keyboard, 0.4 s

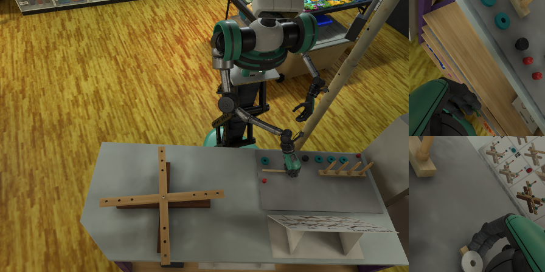R 549 1213 688, -1 100 1, 51 1 -86, 31, tips 15 23 124, 24 68 126, 6 69 125, -10 41 66, -22 39 60. L 629 1131 1010, -83 41 -38, -55 -70 45, 52, tips 15 -13 124, 21 -80 125, 4 -81 125, -12 -80 121, -27 -83 110. Base. Camera 2077, 6 80 59, 100 -8 0

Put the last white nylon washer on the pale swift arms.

R> x17 thumb 1 7 -2 index -1 -4 -1 middle 0 -2 -1 ring 0 0 -1 little 0 0 -1
